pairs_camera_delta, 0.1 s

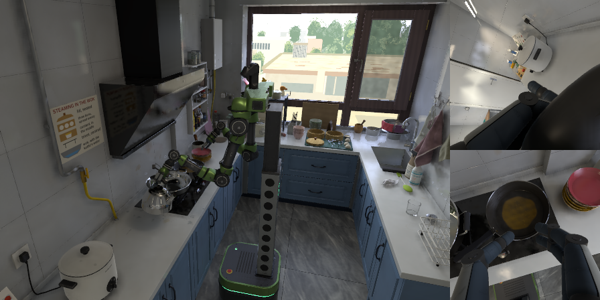R -177 -19 2540, -52 65 55, 46 -33 82, 34, tips 0 -26 145, 12 25 146, -12 25 147. L -439 213 1814, -44 61 -66, -23 64 74, 0, tips 0 13 145, 12 34 58, -12 33 57. Base. Camera 1437, 0 -92 -38

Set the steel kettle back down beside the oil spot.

R: position x=+1 y=+0 z=+1 rotation rx=-0.1 ry=+0.0 rz=+0.0 grip=+1 thumb thumb_x=+0 thumb_y=+0 thumb_z=+0 index index_x=+0 index_y=+0 index_z=+0 middle middle_x=+0 middle_y=+0 middle_z=+0 | L: position x=+2 y=+54 z=+26 rotation rx=+0.5 ry=-2.9 rz=-3.4 thumb thumb_x=+0 thumb_y=-3 thumb_z=+0 index index_x=+0 index_y=-31 index_z=-33 middle middle_x=+0 middle_y=-48 middle_z=-39 | base forward=+0 left=+0 turn_left=+0.0
